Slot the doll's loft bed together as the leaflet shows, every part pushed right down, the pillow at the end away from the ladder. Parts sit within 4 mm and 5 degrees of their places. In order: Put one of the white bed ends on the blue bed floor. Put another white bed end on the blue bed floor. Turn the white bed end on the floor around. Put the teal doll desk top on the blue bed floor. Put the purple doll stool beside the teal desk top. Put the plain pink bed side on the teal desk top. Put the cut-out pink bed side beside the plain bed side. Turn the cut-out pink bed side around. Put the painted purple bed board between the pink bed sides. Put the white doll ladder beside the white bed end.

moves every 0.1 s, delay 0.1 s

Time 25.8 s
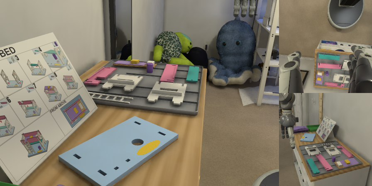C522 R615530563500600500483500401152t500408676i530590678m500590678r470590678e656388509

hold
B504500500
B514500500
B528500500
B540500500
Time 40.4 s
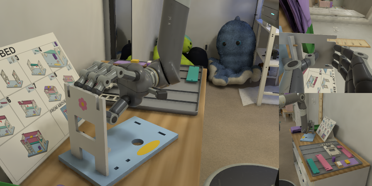C522 R477562389434500424500400500044t500466675i530533678m500533678r470533678e544466453

R501501500
hold
R500501500
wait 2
Rt500522493
Rt500516495i500491498m500492498r500492498
Rt500503499i500499499m500499499r500499499
Rt500494500i500505500m500505500r500505500
Rt500492500i500505500m500505500r500506500
Rt500491500i500505500m500506500
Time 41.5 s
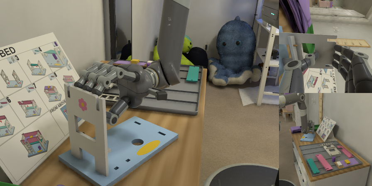C522 R477563388434500424500400500045t500467675i530534678m500534678r470534678e543467453

Rt500495500m500503500
Ri500501500m500501500r500501500
R501500501t500500501
R504500504e501497498
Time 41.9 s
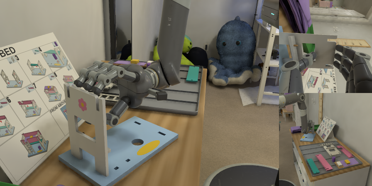C522 R477563388434500424500400500057t500459675i530539678m500539678r470539678e543467453

R507500508
R508499508500500500500
R506500507
R503499504
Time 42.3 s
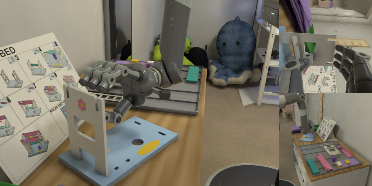C522 R480563391434500424500400500057t500459676i530539678m500539678r470539678e543466453

hold
hold
hold
hold
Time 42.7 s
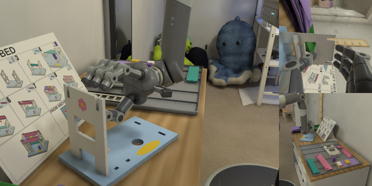C522 R481563392434500425500400500057t500459676i530539678m500539678r470539678e543466454

hold
R501499501t500499500i500501500
R502497502
R503494503
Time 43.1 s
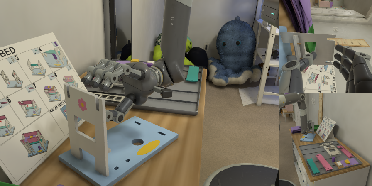C522 R481563392434500424500400500057t500459676i530539678m500539678r470539678e543466454

R504492504
R504490506
R504489508501499500500
R504490514505498503500e504485502
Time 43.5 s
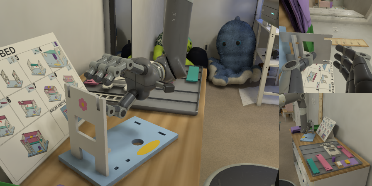C522 R482560394434500424500400500057t500459676i530540678m500539678r470539678e544462455

R505493522510497506500
R504496531515494510500
R503499541520492513500
R502503548525490516500e502486512
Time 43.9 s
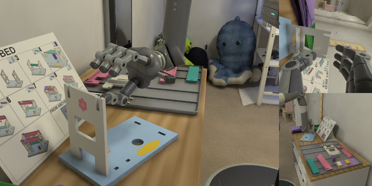C522 R484556403438506422509402485057t500459676i530540678m500539678r470539678e545455458

R502506552528487518500e502488512
R502508553529485519500e501490515
R502508554529484519500e501492517
R502509554528483518500e501492515
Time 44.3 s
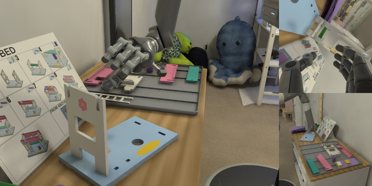C522 R485559425449523417540421454057t500459676i530540678m500539678r470539678e546450464

R502509553528481518500e501494514
R501509552527480518500e501495513
R502510553527479517500
R502510553527477516500
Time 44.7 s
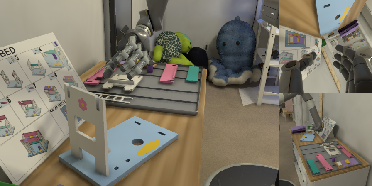C522 R486563449462544418573460445057t500459676i530540678m500539678r470539678e546447470

R501510552526476515500
R502510551525475515500
R502510551524474514500
R502510552523473513500m500501500
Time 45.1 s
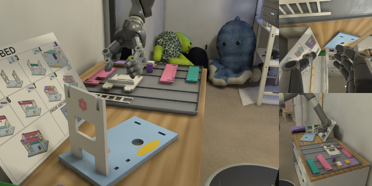C522 R487568472476566429595499468058t500459676i530540678m500539678r470539678e546446476

R502511551523472513500e498504505
R502511551522471512500e498505503
R502510550521470511500
R502509551520470510500
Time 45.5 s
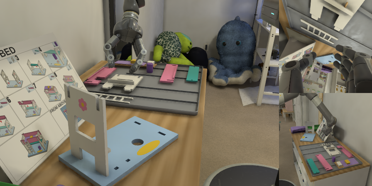C522 R488573495488584447596523515058t500459676i530540678m500540678r470539678e545448480

R503510550519469508500
R503510550518469507500
R502509550518469507500
R503508550517468506500
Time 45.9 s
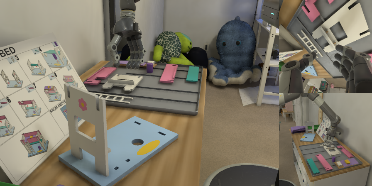C522 R488578518496595468574525563058t500459676i530540678m500540678r470539678e544450485

R503507547515469504500
R502508540512474503500
R501509531510480502500
R501511519506487502500
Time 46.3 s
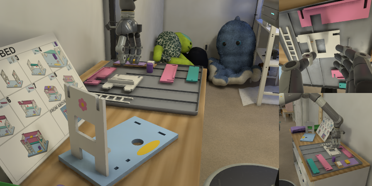C522 R489581540499599488536512593058t500459676i530540678m500540678r470539678e544453490

R501513509503493501500
R500513503
R500510500501500500500
R500507499
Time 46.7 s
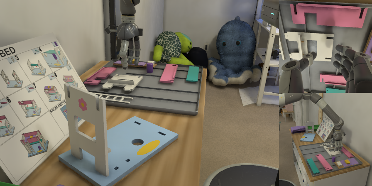C522 R489586545498600493523507597058t500459676i530540678m500540678r470539678e543456493

R500505499
hold
hold
hold
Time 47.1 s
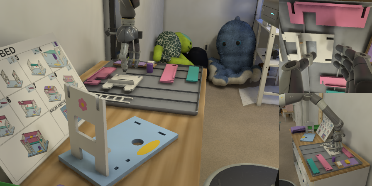C522 R489589545498600494523506597058t500459676i530540678m500540678r470539678e542458492

R500502500
R500505499
R501509499e497508497
R500512499e497510497
R500514499501500500500e497510500
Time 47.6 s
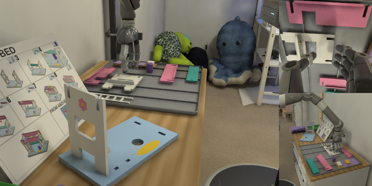C522 R489591545498600494523507597058t500459676i530540678m500540678r470539678e542459492

R500514498
R500511499
R500509500
R500506500
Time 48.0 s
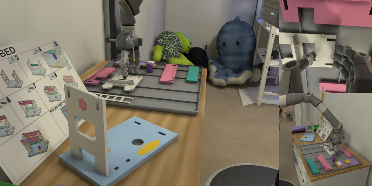C522 R489596544498600494523506597058t500459676i530540678m500540678r470539678e541463492

R500503499
hold
hold
hold
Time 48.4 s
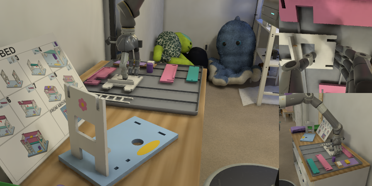C522 R489598544498600494523506597058t500459676i530540678m500540678r470539678e540465492

Rt500509500i500492500m500492500r500492500
Rt500512500i500488500m500488500r500488500
Rt500512500i500488500m500488500r500488500
Rt500505499i500498500m500498500r500497500
R500502500t500513496i500496498m500496498r500495498
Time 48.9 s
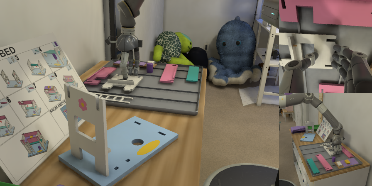C522 R489598544498600495523506597044t500465676i530532678m500532678r470532678e541464492

Rt500522492i500491497m500491497r500491497
Rt500524492i500489497m500489497r500488497
Rr500488497
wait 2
R501500500
R501498500
R500495500
R499491500
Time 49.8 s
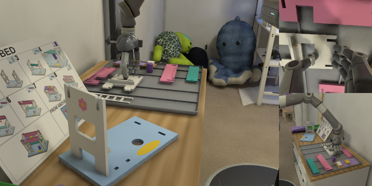C522 R490598544498600495523506597044t500466676i530533678m500533678r470533678e541464492

R500489500
R501488499499501500500
R501486494497505499500
R502484489495511499500
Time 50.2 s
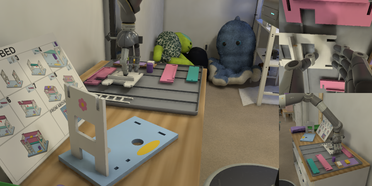C522 R490593544498600494525506597044t500466676i530533678m500533678r470533678e541461492

R504483481492518498500
R506481474489524498500
R507480468486528496500
R507480465484531495500
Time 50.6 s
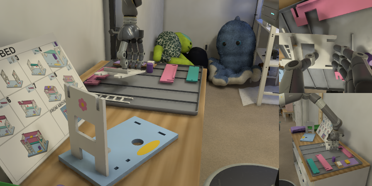C522 R492585534497598481553517583044t500466676i530533678m500533678r470533678e543455489

R507480464483532494500
R508480463482532493500
R509481463480531491500
R509481463479531490500
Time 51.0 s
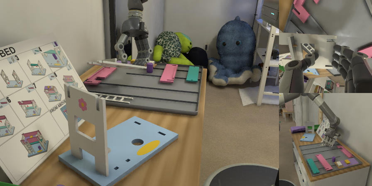C522 R496576518493591460587526542044t500466676i530533678m500533678r470533678e546448488

R508481463479530490500e504491498
R508482462478529489500e504492498
R508483461477528487500
R509483462476527486500
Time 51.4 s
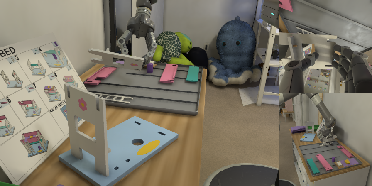C522 R499568501483577439599515492044t500466676i530533678m500533678r470533678e548443486

R509484462475526486500
R509484461474526486500
R509485461474524485500
R510486461473523484500
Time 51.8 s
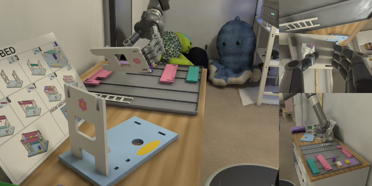C522 R503560483470557423587483453044t500466676i530533678m500533678r470533678e549440486

R510487460473521483500
R509488459473520483500
R509489458472518483500
R510491458471517482500
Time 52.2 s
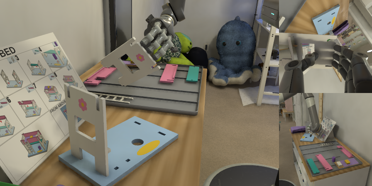C522 R507554465456535417559441444044t500466676i530533678m500533678r470533678e550439485

R510493459471515482500
R510496458472514482500
R510499458472512482500
R509502460473511483500e489525492
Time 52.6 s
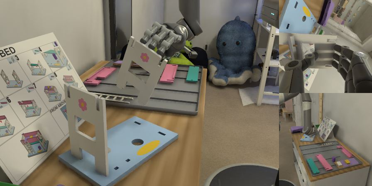C522 R512551447443514419525409467044t500466676i530533678m500533678r470533678e547444483

R507506467477509486500
R506509474482506489500
R504510484488504493500
R503510491494502497500
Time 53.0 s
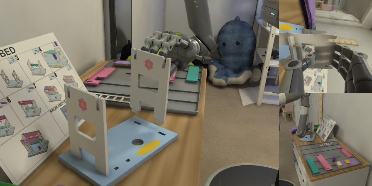C522 R515554433435502424502400497044t500466676i530533678m500533678r470533678e543454480

R502509497498500499500
R501507499
R500505500
R500503500
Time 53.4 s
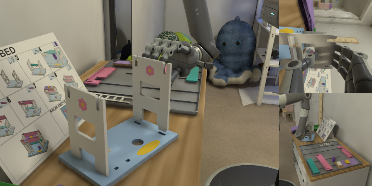C522 R515557432435500424500400500044t500466676i530533678m500533678r470533678e541460481

hold
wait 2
R500500500
R499502500
R499503500
